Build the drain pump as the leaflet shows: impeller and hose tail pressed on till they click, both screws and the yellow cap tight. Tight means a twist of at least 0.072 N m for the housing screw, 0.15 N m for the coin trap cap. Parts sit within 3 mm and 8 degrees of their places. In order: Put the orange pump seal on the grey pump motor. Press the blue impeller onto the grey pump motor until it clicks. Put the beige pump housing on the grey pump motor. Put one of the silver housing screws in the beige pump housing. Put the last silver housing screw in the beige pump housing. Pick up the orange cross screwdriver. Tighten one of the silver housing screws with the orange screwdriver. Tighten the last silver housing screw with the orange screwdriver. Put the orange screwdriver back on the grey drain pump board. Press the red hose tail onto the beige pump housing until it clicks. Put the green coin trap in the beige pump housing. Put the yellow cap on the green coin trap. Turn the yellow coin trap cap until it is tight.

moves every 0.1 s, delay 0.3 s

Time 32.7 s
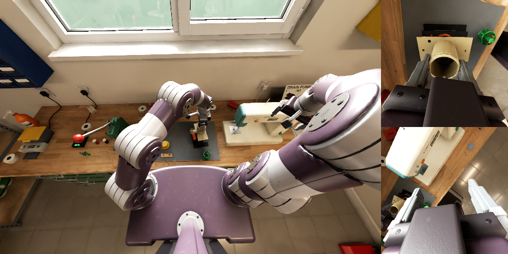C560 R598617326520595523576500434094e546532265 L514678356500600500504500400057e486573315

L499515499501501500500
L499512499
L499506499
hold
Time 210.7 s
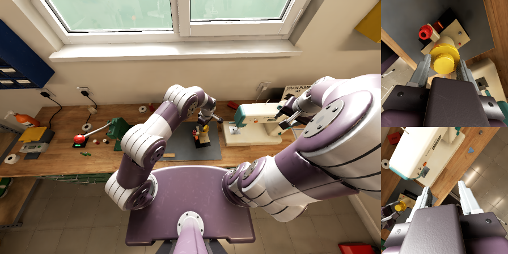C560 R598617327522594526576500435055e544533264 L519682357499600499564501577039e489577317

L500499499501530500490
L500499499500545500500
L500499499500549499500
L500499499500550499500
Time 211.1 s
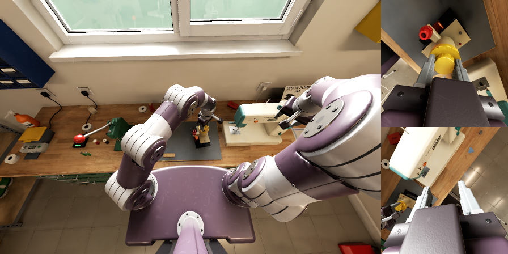C560 R598616327522594526576500435055e544533264 L519682357499600500573501569039e490577316

L500499499500550500500
L500499499500550499500
L500500499500550499500
L500500499501550499500
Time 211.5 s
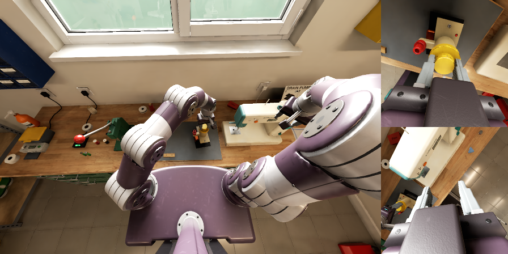C560 R598616327522594526576500435055e544533264 L519682357499600500600501505039e490577316

L500500499501549499500
L500500499500549500500
L500499499500550500500
L500499499500550500500
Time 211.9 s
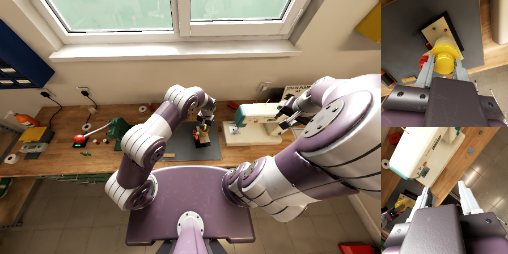C560 R598616327522594526576500435055e544533264 L519682357500600500578501437039e490577316

L500499499500550500500
L500499499500539500500
L500499499500520500500
hold
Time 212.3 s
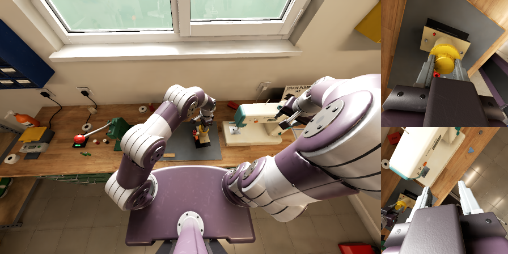C560 R598616327522594526576500435055e544533264 L519682357500600500517500401039e490577316

hold
L500499499500511499500
L500499499500522499500
L500499499500527500500
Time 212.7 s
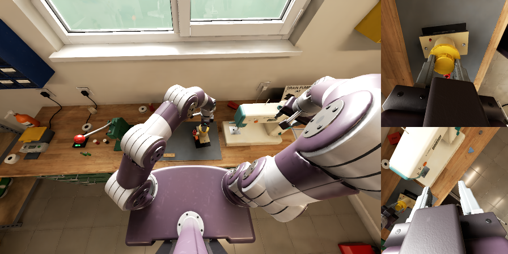C560 R598616327522594526576500435055e544533264 L519683357500600500490500400039e490577316

L500499499501528500500
L500499499501528500500
L500499499500528500500
L500499499500528499500
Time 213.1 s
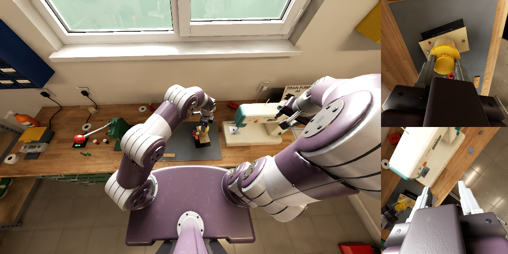C560 R598616327522594526576500435055e544533264 L519683357500600500460500408039e490577316

L500499499500528499500
L500499499501522500500
L499499499500490500500
L499499500500482500500
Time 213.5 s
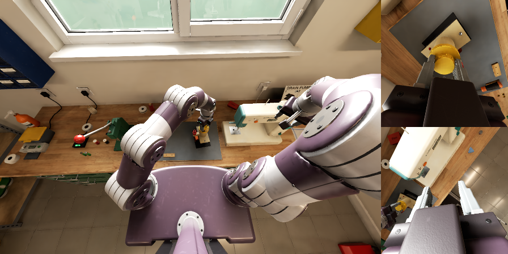C560 R598616327522594526576500435055e544533264 L519683357500600500428500431039e490577317

hold
hold
hold
L498499501500504500500
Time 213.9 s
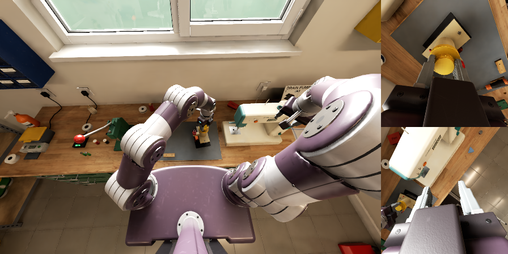C560 R598616327522594526576500435055e544533264 L519683357500600500430500429039e489577317

L498499502500509500500
L498499502500512500500
L498500502501512500500
hold
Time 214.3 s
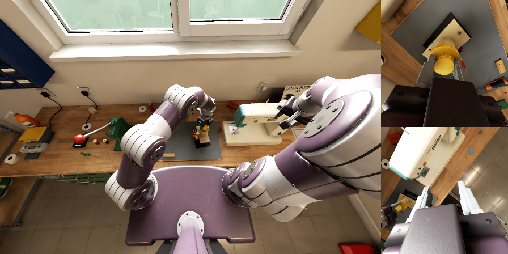C559 R598616327522594526576500435055e544533264 L519683358500600500426500433039e489577317

hold
hold
L499500500500500500500
hold
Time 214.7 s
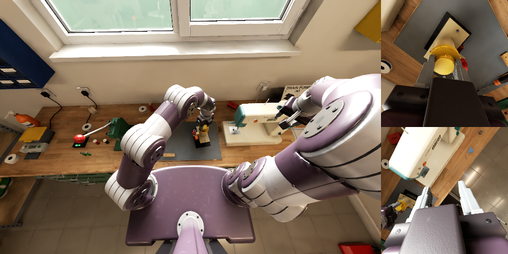C559 R598616327522594526576500435055e544533264 L519683358500600500420500440039e489577317

hold
hold
L499499499
hold
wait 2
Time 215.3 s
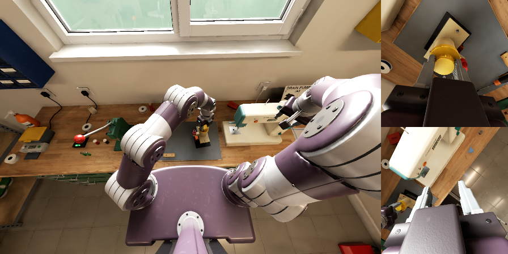C560 R598616327522594526576500435055e544533264 L519683357500600500420500440039e489577317

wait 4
L499499499500500500521
hold
hold
hold
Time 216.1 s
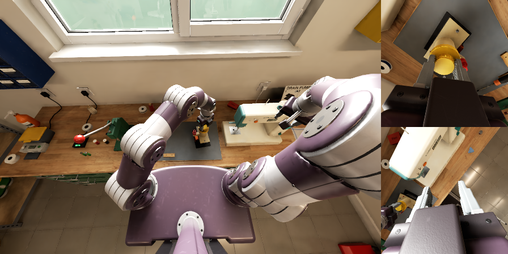C560 R598617327522594526576500435055e544533264 L519683357500600500420500440053e489577316

L499498499
L498490500500501500500
L498480501
L498477501501501500500
L499479500
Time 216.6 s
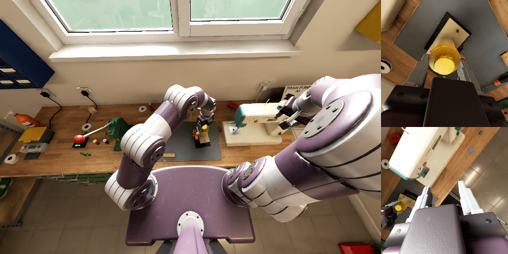C560 R598617327522594526576500435055e544533263 L519681357500600500420500441060e489576316

L499486499500500500500
hold
hold
hold
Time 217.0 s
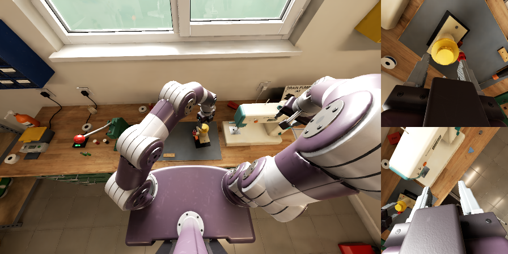C560 R598616327522594526576500435055e544533264 L519673358500600500419500441060e488571314

L489494497506490495504
L478489494512479490500
L470485491514473487500
L468484489512471487500
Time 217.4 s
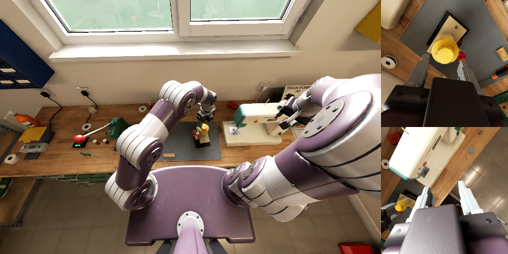C560 R598617327522594526576500435055e544533263 L517673357502600503422503437064e486569313

L467484489508470489500
L466485489503469490500
L464484488500467491504
L462484487497467493503
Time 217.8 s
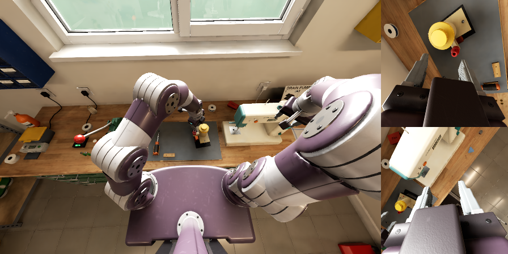C559 R598616327522594526576500435055e544533264 L505666354514596524456528415064e475556304

L462485486496468493500
L462484486496467493500
L463484486496467493500
L463485487496467493500
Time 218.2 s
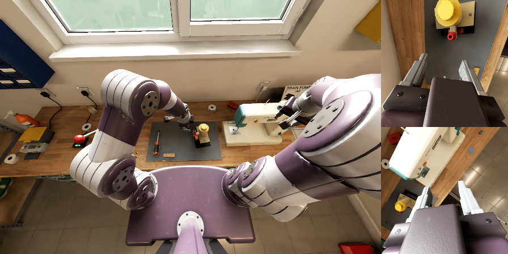C560 R598617327522594526576500435055e544533264 L490660348514595529504529404067e465549295

L463485488496467493500
L464485488496467494503
Re500501500 L465486487497467494500e488486484
L465486487497467494500e489486485
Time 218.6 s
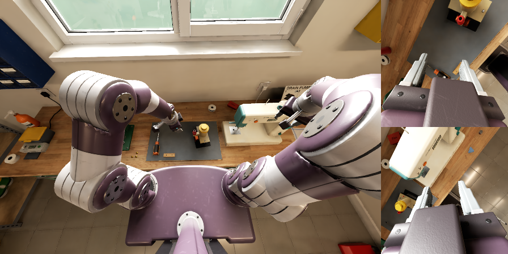C560 R598616327522594526576500435055e544533264 L475654343510595531551522417067e457543286

Re500500500 L467487489497467493500e490487487
Re500501500 L467487489498467493500e491489485
L468488489499467494500e492493480
L468487489500467494500e494496477
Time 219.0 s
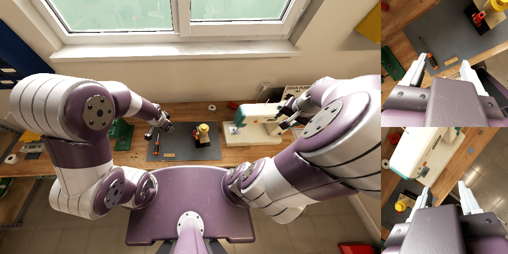C560 R598617327522594526576500435055e544533264 L462649338505595531586512450070e453538278

L470487490501470494500e496497478
L474489492502474495500e497497482
L484493496501484497500e499498490
L493497499e500500497
